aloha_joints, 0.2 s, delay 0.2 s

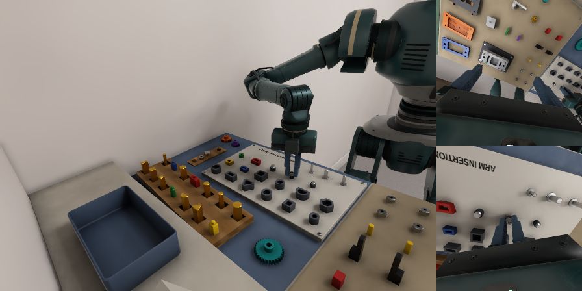R joints 38 61 -46 119 -112 96 35, 379 -286 36, 1 1 -100, -21 98 1, 12. L joints 107 22 -90 74 -76 100 -126, 523 98 271, 0 0 -100, 0 -100 0, 110. Torso joints 412. Base. Camera 959 -111 420, -72 -53 -44, -56 83 -8
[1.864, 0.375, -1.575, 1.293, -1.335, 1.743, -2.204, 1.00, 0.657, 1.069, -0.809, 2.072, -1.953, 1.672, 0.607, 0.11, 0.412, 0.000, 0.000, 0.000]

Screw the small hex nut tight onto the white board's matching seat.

[1.864, 0.375, -1.575, 1.293, -1.335, 1.743, -2.204, 1.00, 0.584, 1.026, -0.710, 2.068, -1.986, 1.729, 1.570, 0.06, 0.412, 0.000, 0.000, 0.000]
